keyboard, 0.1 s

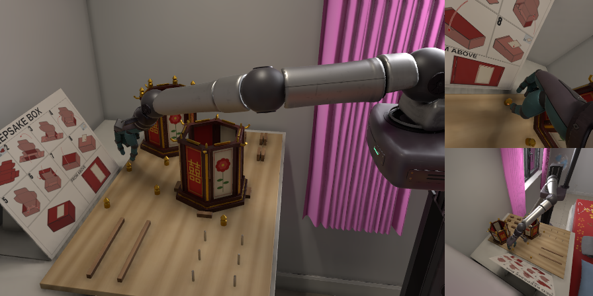R -292 622 1102, -7 100 6, -77 -10 63, 17, tips 15 24 124, 15 69 125, 6 44 74, -10 40 66, -22 39 60. Base. Camera 696, 0 48 88, 100 0 0

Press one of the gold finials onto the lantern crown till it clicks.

> x1
